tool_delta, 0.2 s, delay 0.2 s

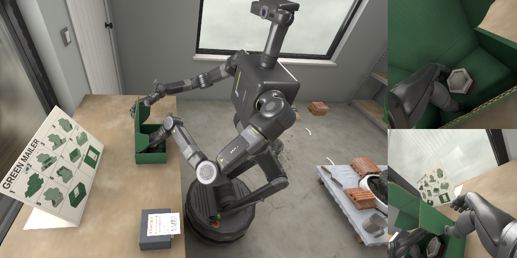R -234 702 893, 10 27 -96, -99 -1 -11, 51, tips 14 15 124, 21 81 125, 4 81 125, -12 82 122, -28 84 109. L -151 807 736, -1 100 0, 100 1 7, 83, tips 15 2 124, 21 -96 126, 4 -95 125, -12 -97 121, -27 -95 107. Base. Camera 1624, 6 66 75, 100 -9 0

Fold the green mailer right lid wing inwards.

R521504536501509500506t502494501i500500500m500500501r500500500l500500500 L499502508497500500505t501500500i500500500m501492501r500500500l499497499 B500500500
